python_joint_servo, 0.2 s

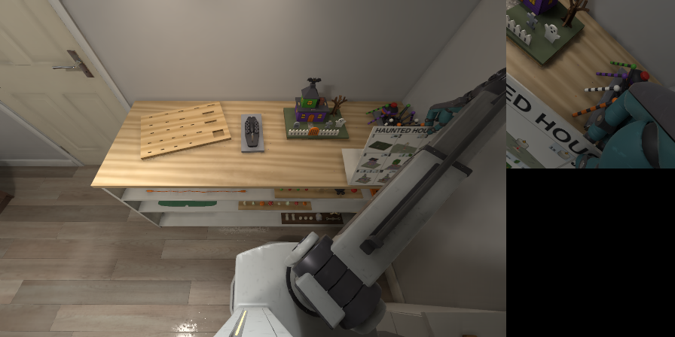R joints 49 104 207 15 -91 -49, 531 -491 275, -29 -1 -96, 96 2 -29, 0, tips 14 41 122, 22 54 121, 3 53 123, -8 29 64, -17 31 56. Torso joints 613. Base. Head 0 57. Camera 23 169 800, 54 0 -84, 0 -100 0
arm.servo_j([0.862, 1.815, 0.207, 0.269, -1.581, -0.848])
arm.gripper.move(0.000)
arm.move_thumb(0.014, 0.041, 0.122)
arm.move_index(0.022, 0.054, 0.121)
arm.move_middle(0.003, 0.053, 0.123)
arm.move_ring(-0.008, 0.029, 0.064)
arm.move_little(-0.017, 0.031, 0.056)
torso.move(0.613)
base.move(0.000, 0.000, 0.000)
head.move(0.000, 1.000)

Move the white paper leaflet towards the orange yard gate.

arm.servo_j([0.901, 1.826, 0.188, 0.325, -1.563, -0.881])
arm.move_thumb(0.017, 0.065, 0.111)
arm.move_index(0.020, 0.043, 0.117)
arm.move_middle(0.005, 0.039, 0.116)
arm.move_ring(-0.008, 0.029, 0.063)
arm.move_little(-0.017, 0.031, 0.057)
